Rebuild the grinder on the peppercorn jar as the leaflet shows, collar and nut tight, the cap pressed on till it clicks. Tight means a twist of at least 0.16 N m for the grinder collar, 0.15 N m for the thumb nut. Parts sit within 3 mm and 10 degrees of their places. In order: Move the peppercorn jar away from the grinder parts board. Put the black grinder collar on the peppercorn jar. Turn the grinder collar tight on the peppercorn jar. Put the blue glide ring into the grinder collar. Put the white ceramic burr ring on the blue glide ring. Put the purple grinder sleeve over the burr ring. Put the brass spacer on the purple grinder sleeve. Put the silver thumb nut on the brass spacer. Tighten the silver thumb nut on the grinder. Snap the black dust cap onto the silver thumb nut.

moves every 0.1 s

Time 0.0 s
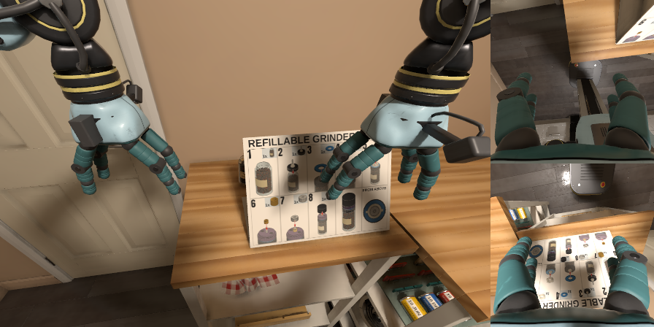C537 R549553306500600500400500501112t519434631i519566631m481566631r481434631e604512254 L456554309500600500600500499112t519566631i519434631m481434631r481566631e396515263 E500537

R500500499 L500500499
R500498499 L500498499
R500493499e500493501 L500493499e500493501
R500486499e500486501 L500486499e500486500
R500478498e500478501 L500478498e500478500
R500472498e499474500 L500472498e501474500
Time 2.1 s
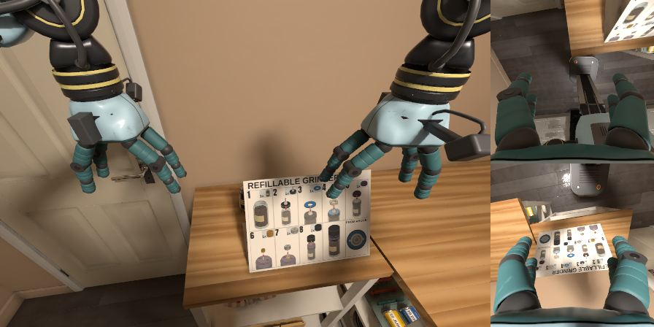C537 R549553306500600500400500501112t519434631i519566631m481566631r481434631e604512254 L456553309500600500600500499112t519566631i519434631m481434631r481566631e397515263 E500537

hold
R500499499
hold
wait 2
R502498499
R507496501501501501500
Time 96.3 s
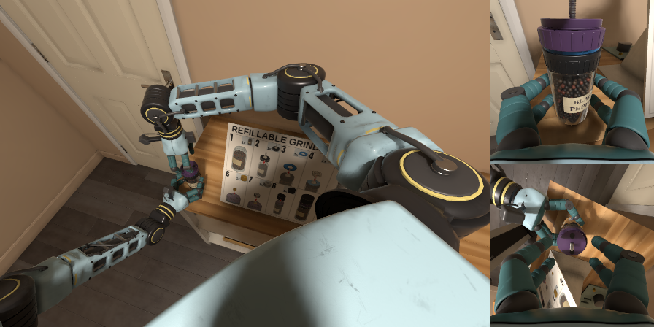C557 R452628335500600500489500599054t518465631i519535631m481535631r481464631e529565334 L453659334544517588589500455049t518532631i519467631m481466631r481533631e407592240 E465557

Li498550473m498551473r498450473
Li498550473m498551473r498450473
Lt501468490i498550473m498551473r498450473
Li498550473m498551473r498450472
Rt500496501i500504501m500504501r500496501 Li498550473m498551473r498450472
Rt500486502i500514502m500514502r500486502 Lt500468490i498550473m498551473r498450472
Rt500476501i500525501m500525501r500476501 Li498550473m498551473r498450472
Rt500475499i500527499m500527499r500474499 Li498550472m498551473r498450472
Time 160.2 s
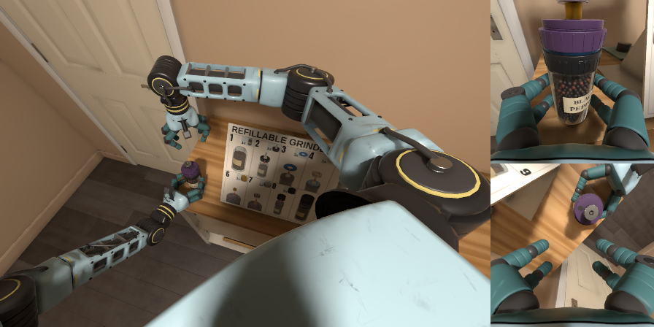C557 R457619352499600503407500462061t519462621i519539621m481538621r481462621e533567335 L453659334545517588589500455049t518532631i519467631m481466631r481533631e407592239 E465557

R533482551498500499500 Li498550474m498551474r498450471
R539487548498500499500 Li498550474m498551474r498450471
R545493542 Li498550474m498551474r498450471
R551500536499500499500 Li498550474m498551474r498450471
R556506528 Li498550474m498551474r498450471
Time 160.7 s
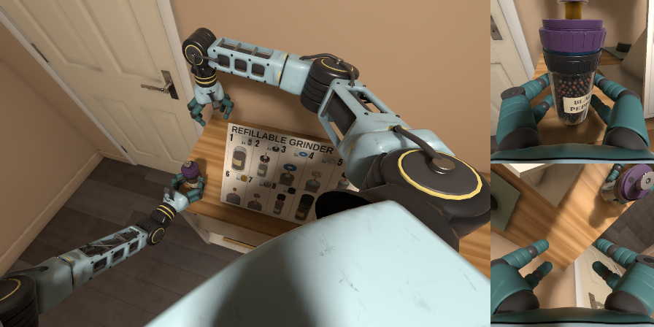C557 R476615371499600500407499462061t519462621i519539621m481538621r481462621e543564337 L453659334545517588589500455049t518532631i519467631m481466631r481533631e407592239 E465557

R559511521 Li498550474m498551474r498450471
R560515514 Li498550474m498551474r498450471
R560518509 Li498550474m498551474r498450471
R560520506 Li498550474m498551474r498450471
R560520505e543498488 Li498550474m498551474r498450471
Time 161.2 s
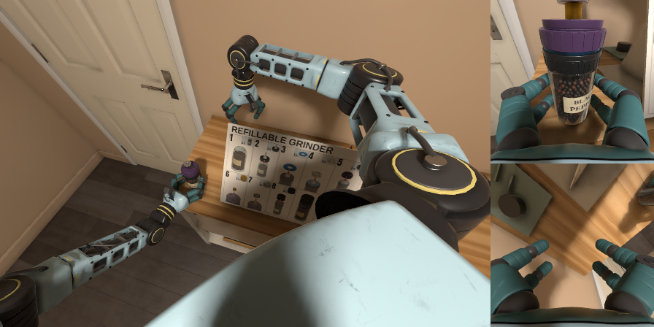C557 R502623377499600500407499462061t519462621i519539621m481538621r481462621e564565334 L453659334545517588589500455049t518532631i519467631m481466631r481533631e406592239 E465557

R560521504e540496487 Li498550474m498551474r498450471
R560521504 Li498550474m498551474r498450471
R560521504 Li498550474m498551474r498450471
R560521504 Li498550474m498551474r498450471
R559522504500500499500 Li498550474m498551474r498450471
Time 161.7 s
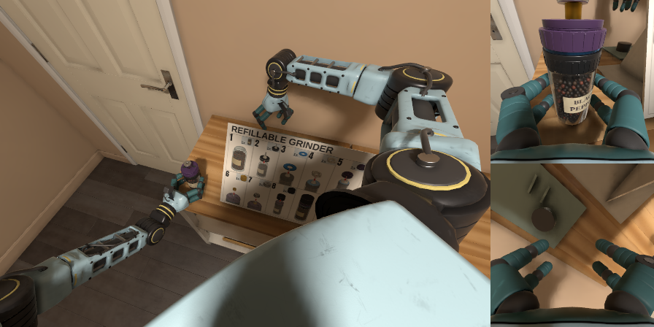C557 R528632379499600500407499462061t519462621i519539621m481538621r481462621e581563327 L453659334545517588589500455049t518532631i519467631m481466631r481533631e406592239 E465557

R556525504 Li498550474m498551474r498450471
R547531503 Li498550474m498551474r498450471
R534539502 Li498550474m498551474r498450471
R521542501 Li498550474m498551474r498450471
R510539500 Li498550474m498551474r498450471
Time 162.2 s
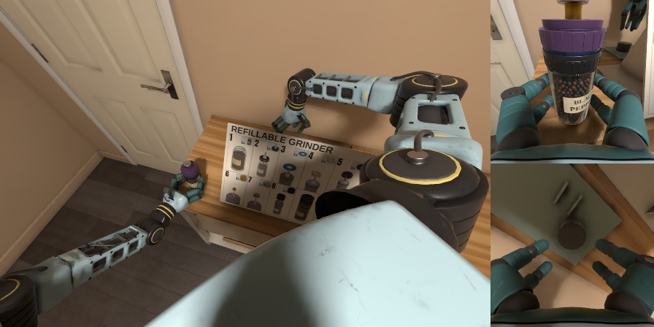C557 R544648381500600499407500462061t519462621i519539621m481538621r481462621e586564323 L453659334545517588589500455049t518532631i519467631m481466631r481533631e406592239 E465557

R503529499 Li498550474m498551474r498450471
R500516498 Li498550474m498551474r498450471
Li498550474m498551474r498450471
Li498550474m498551474r498450471
Li498550474m498551474r498450471
Li498550474m498551474r498450471
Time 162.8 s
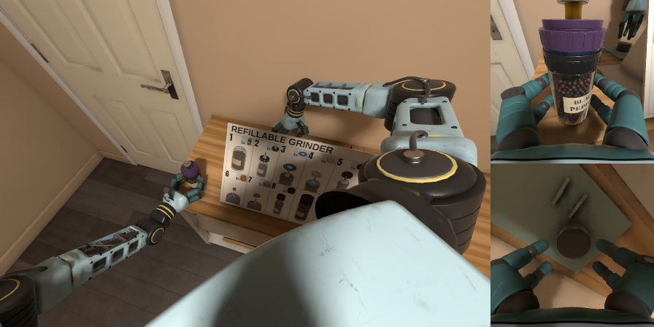C557 R545654380500600500407500462061t519462621i519539621m481538621r481462621e585566324 L453659334545517588589500455049t518532631i519467631m481466631r481533631e406592239 E465557

Li498550474m498551474r498450471
Li498550474m498551474r498450471
R498498499 Li498550474m498551474r498450471
Li498550474m498551474r498450471
Li498550474m498551474r498450471
Li498550474m498551474r498450471
Li498550474m498551474r498450471
Li498550474m498551474r498450471
R500501499 Li498550474m498551474r498450471
R501506496 Li498550474m498551474r498450471
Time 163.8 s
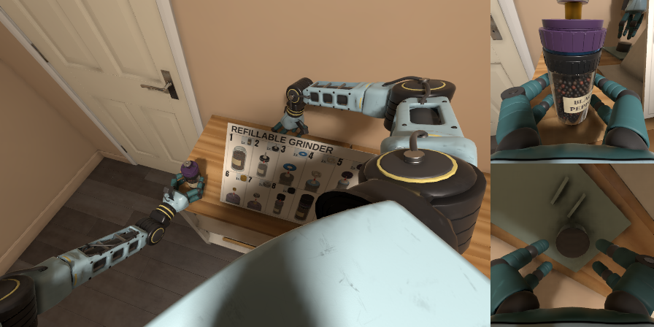C557 R544653381500600500407500462061t519462621i519539621m481538621r481462621e585566324 L453659334545517588589500455049t518532631i519467631m481466631r481533631e406592239 E465557

R501513494 Li498550474m498551474r498450471
R501520494 Li498550474m498551474r498450471
R501523496 Li498550474m498551474r498450471
R500525498 Li498550474m498551474r498450471
R500523499 Li498550474m498551474r498450471
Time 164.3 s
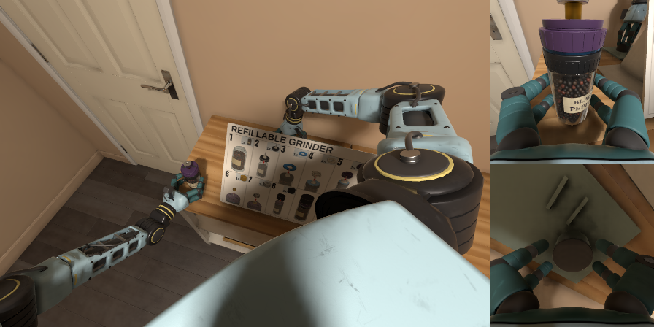C557 R545662379500600500407500462061t519462621i519539621m481538621r481462621e583569324 L453659334545517588589500455049t518532631i519467631m481466631r481533631e406592239 E465557

R499516499 Li498550474m498551474r498450471
R500507499 Li498550474m498551474r498450471
Li498550474m498551474r498450471
Li498550474m498551474r498450471
Li498550474m498551474r498450471
Rt500507494i500493494m500493494r500507494 Li498550474m498551474r498450471
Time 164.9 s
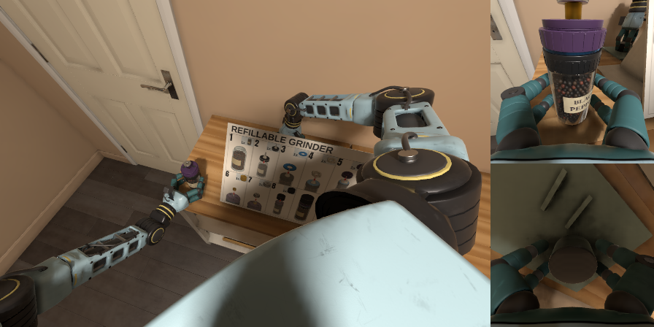C557 R545666379500600500407500462061t519462621i519539621m481538621r481462621e581571324 L453659334545517588589500455049t518532631i519467631m481466631r481533631e406592239 E465557

Li498550474m498551474r498450471
Rt500507494i500493494m500493494r500507494 Li498550474m498551474r498450471
Rt500506495i500494495m500494495r500506495 Li498550474m498551474r498450471
Rt500505496i500495496m500499500r500503498 Li498550474m498551474r498450471
Rt500501500i500499500m500499500r500501500 Li498550474m498551474r498450471
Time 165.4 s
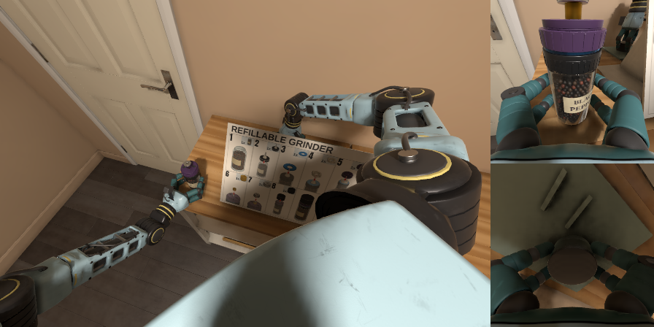C557 R545666379500600500407500462043t519471613i519530614m481531615r481469614e581571324 L453659334545517588589500455049t518532631i519467631m481466631r481533631e406592239 E465557

Rt500507498i500487496m500486495r500513496 Li498550474m498551474r498450471
Rt500515493i500476488m500473485r500525487 Li498550474m498551474r498450471
R500497499t500522487i500468479m500467477r500532478 Li498550474m498551474r498450471
R500487499t500520488i500471480m500468478 Li498550474m498551474r498450471
R498475499t500519490i500472482 Li498550474m498551474r498450471
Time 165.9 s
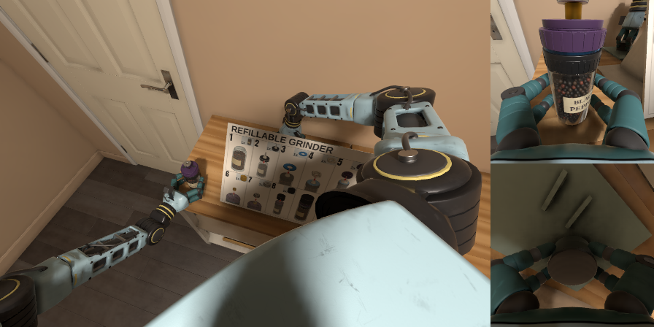C557 R545665379500600500407500462037t519473612i519527614m481529614r481471614e582571324 L453659334545517588589500455049t518532631i519467631m481466631r481533631e406592239 E465557

R488463499500499500500t500518491 Li498550474m498551474r498450471
R477456499500497500500 Li498550474m498551474r498450471
R463454498500495500500 Li498550474m498551474r498450471
R454455498500494500500e486492511 Li498550474m498551474r498450471
R449457499500493500500 Li498550474m498551474r498450471
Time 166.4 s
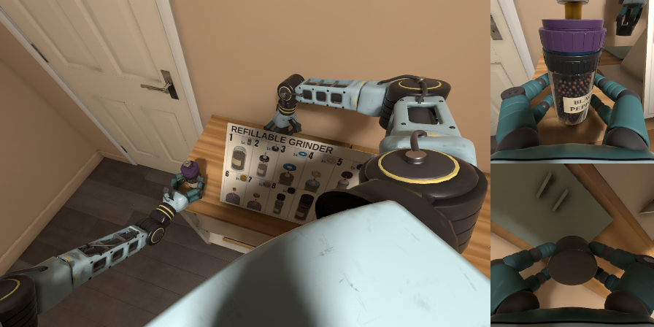C557 R534648379500600501409500458037t519473612i519527614m481529614r481471614e582566325 L453659334545517588589500455049t518532631i519467631m481466631r481533631e406592239 E465557

R448458499499493500500 Lt501468489i498550474m498551474r498450471
R448458499499493500500 Li498550474m498551474r498450471
R447458498500493500500 Li498550474m498551474r498450471
R447458497500493500500 Li498550474m498551474r498450471
R447460496500493500500 Li498550474m498551474r498450471
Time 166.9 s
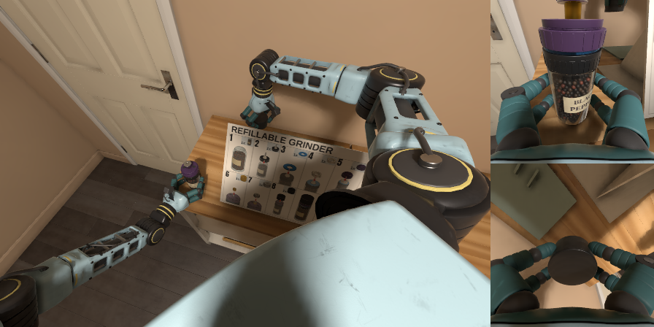C557 R512630379500600500414500449037t519473612i519527614m481529614r481471614e571565332 L453659334544517588589500455049t519532631i519467631m481466631r481533631e406592239 E465557

R446463492500493500500 Li498550474m498551474r498450471
R444467486500492500500 Li498550474m498551474r498450471
R444474478500491500500 Li498550474m498551474r498450471
R444481471500491500500 Li498550474m498551474r498450471
R447490463500491500500 Li498550474m498551474r498450471
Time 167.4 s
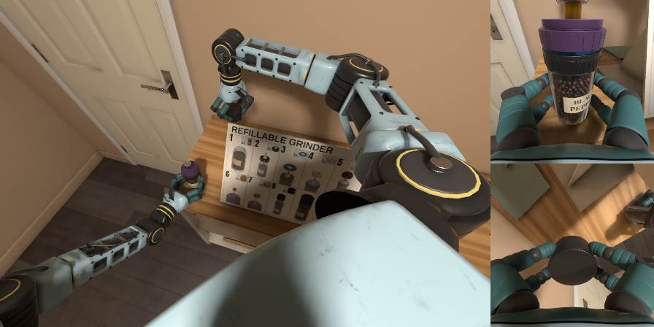C557 R488617373501600500421500439037t519473612i519527614m481529614r481471614e555563336 L453659334544517588589500455049t519532631i519467631m481466631r481533631e407592239 E465557

R449497457500491501500 Li498550474m498551474r498450471
R454505453500491501500 Li498550474m498551474r498450471
R457510450500491501500 Li498550474m498551474r498450471
R459514449500491500500e469505498 Li498550474m498551474r498450471
R460515448500491500500t500517492m500469477r500531479e468507496 Li498550474m498551474r498450471
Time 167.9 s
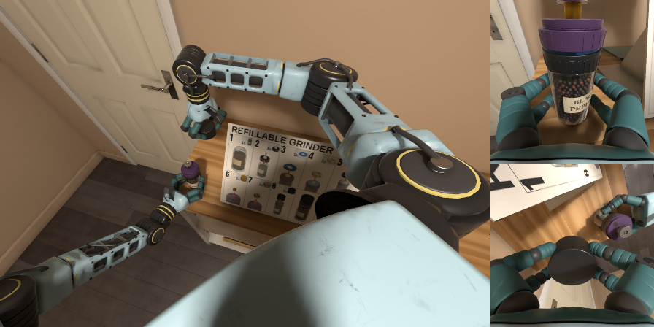C557 R468619354500600501430501429037t519473612i519527614m481529614r481471614e542565336 L453659334544517588589500455049t519532631i519467631m481466631r481533631e407592239 E465557

R461515449499492500500e467508494 Li498550474m498551474r498450471
R464516452499492501500 Li498550474m498551474r498450471
R472518463499494501500 Li498550474m498551474r498450471
R481519475500496501500 Li498550474m498551474r498450471
R491514486 Li498550474m498551474r498450471
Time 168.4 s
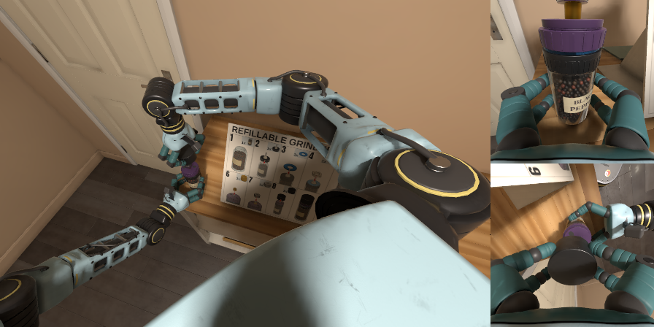C557 R454626336500600500438500422037t519473612i519527614m481529614r481471614e530569334 L453659334545517588589500455049t519532631i519467631m481466631r481533631e407592239 E465557

Li498550474m498551474r498450471
Li498550474m498551474r498450471
R500500499 Li498550474m498551474r498450471
Li498550474m498551474r498450471
R500500499 Li498550474m498551474r498450471
R502502499 Li498550474m498551474r498450471
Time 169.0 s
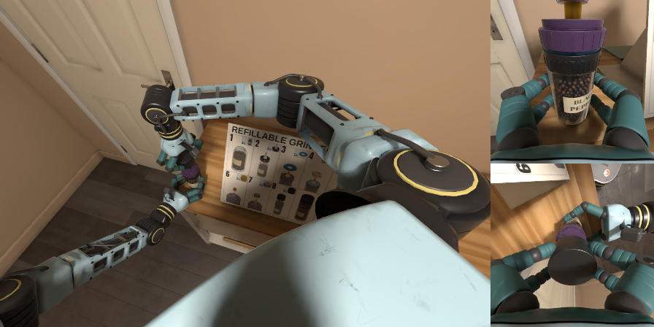C557 R453628335500600500438500421037t519473612i519527614m481529614r481471614e529570333 L453659334545517588589500455049t519532631i519467631m481466631r481533631e407592239 E465557

R504504498 Li498550474m498551474r498450471
R504508498 Li498550474m498551474r498450471
R503511498 Li498550474m498551474r498450471
R501517499 Li498550474m498551474r498450471
R501522499 Li498550474m498551474r498450471
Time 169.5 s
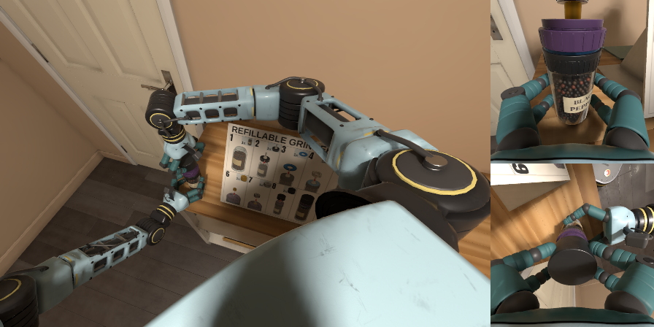C557 R454632334500600500438500421037t519473612i519527614m481529614r481471614e530572333 L453659334545517588589500455049t519532631i519467631m481466631r481533631e407592239 E465557

R500521499 Li498550474m498551474r498450471
R500517499 Li498550474m498551474r498450471
R501510499t500517493m500469476 Li498550474m498551474r498450471
R501506499 Li498550474m498551474r499450471
Li498550474m498551474r499450471
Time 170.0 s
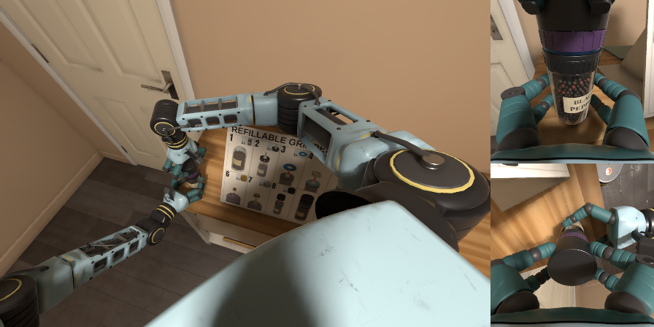C557 R453638335499600500438500421037t519473613i519527613m481529614r481471614e530574332 L453659334544517588589500455049t519532631i519467631m481466631r481533631e407593240 E465557

Li498550474m498551474r499450471
Li499550474m499551474r499450471
Li499550474m499551474r499450471
Li499550474m499551474r499450471
Li499550474m499551474r499450471
R501503499 Li499550474m499551474r499450471
R501501499 Li499550474m499551474r499450471
R501499499 Li499550474m499551474r499450471
R501497499 Li499550474m499551474r499450471
Li499550474m499551474r499450471
Li499550474m499551474r499450471
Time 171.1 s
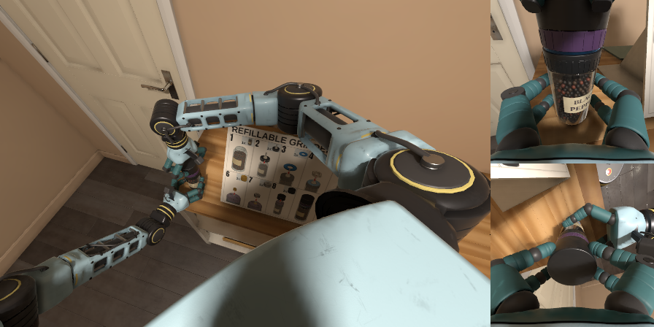C557 R454638334500600500438500421037t519473613i519527613m481529614r481471614e530574332 L453659334545517588589500455049t519532631i519467631m481466631r481533631e407592239 E465557

Li499550474m499551474r499450471
Li499550474m499551474r499450471
hold
Rt500514495i500478489m500475485r500526485 Lt500475494i499540484m499541484r499459482
R501499499t500505498i500492497m500490496r500510496 L501499498t500491499i500515497m500515497r500485497
Rt500498502i500502502m500502502r500498502 Lt500501500i500499500m500499500r500501500
R500500499t500495504i500505504m500505504r500495504 L501498499t500503500i500497500m500497500r500503500
Rt500492507i500507507m500507507r500492507 Lt500505500i500495500m500495500r500505500
Rt500492509i500511510m500510510r500490510 Lt500518500i500484500m500484500r500517500
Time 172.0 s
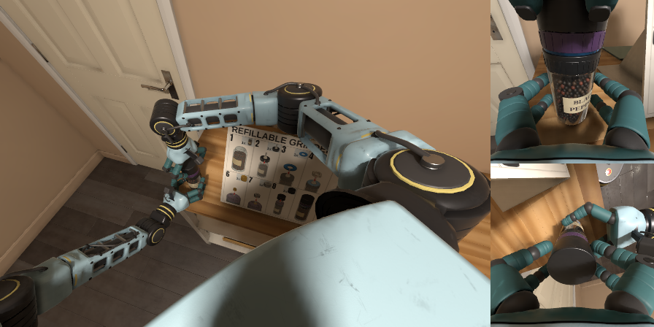C557 R454638334500600500438500421051t519466619i519533619m481535619r481464619e530574332 L453659334545517588589500455058t519537631i519462631m481462631r481537631e407592239 E465557

R501499499t500492508m500507507r500493507 Li500483500m500482500
R501489499t500495504i500506504r500497504 Lt499512499i500488500m500489500r500512500
R502477498t500498501r500500501 Lt499503500i500496500
R504462496i500500499r500501499 Lm500501500r500501500
R509453493
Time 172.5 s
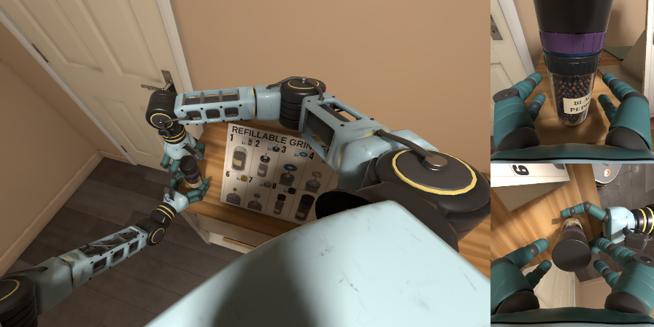C557 R454629334499600500438500421064t519460624i519540624m481541624r481460624e531572333 L453659334545517588589500455085t518551631i519449631m481449631r481550631e407592239 E465557

R517450489
R524452484 L500499497
R525460483 L496497490
R522469485 L491495480
R514482489 L486492470
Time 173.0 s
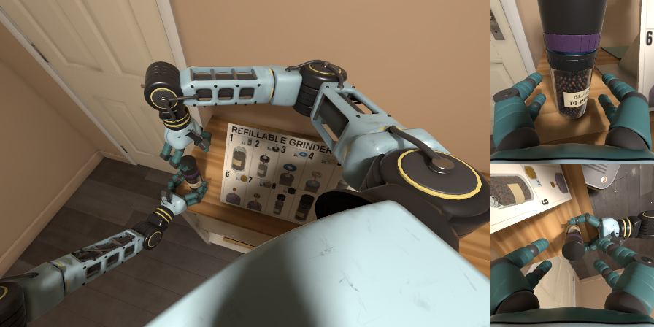C557 R463611328499600501438500421063t519460624i519540624m481541624r481460624e538565336 L451658330544517588589500455085t518550631i519449631m481449631r481550631e404592237 E465557

R507491494 L483490464
L481489461e474486473
L481489460e475483473
L483490464
R501500499 L486492469
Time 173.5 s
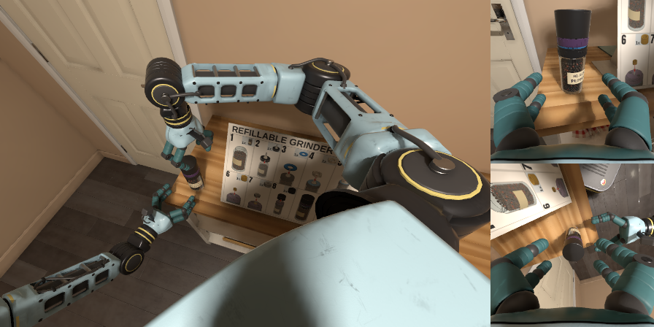C557 R464610327500600500438500421063t519460624i519540624m481541624r481460624e540564336 L443654314544518588589500455085t518550631i519449631m481449631r481550631e393586225 E465557

L491494480
hold
hold
hold
hold
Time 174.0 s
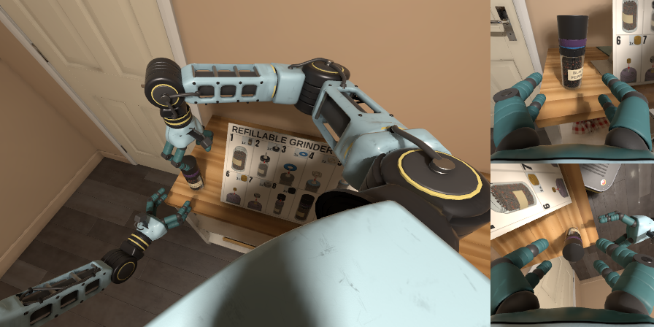C557 R464610327500600500438500421063t519460624i519540624m481541624r481460624e540564336 L441653311545517588589500455085t518550631i519449631m481449631r481550631e391584221 E465557

hold
hold
hold
R502500499 L501500500
hold
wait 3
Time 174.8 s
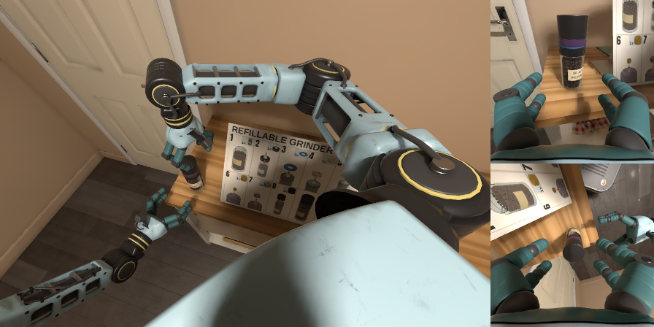C557 R464610327500600500438500421063t519460624i519540624m481541624r481460624e540564336 L442653311545517588589500455085t518550631i519449631m481449631r481550631e391584221 E465557

hold
hold
R501499499
hold
hold
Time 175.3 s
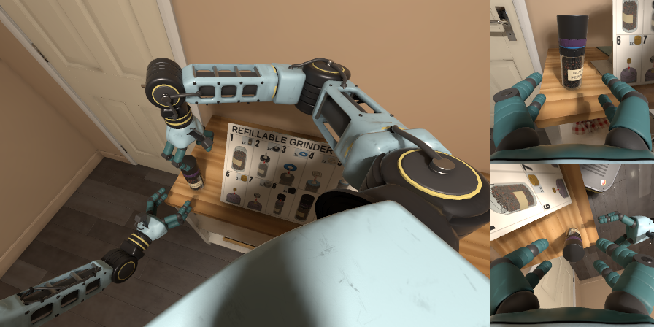C557 R464610327500600500438500421063t519460624i519540624m481541624r481460624e540564336 L442653311545517588589500455085t518550631i519449631m481449631r481550631e391584221 E465557

done
